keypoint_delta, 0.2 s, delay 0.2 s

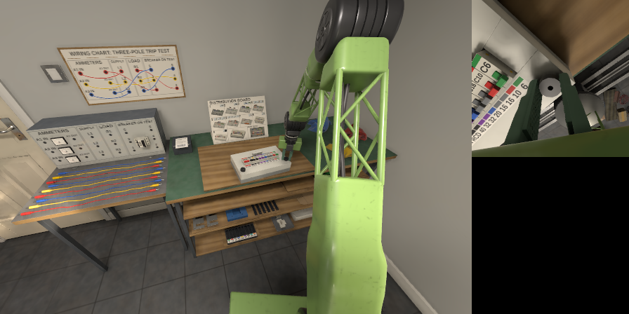R 283 615 749, 0 100 0, 97 0 -23, 25. Base. Head 3 38. Camera 694, 0 62 78, 100 0 0

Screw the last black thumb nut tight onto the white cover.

R500499499521500519479500481 B500500500
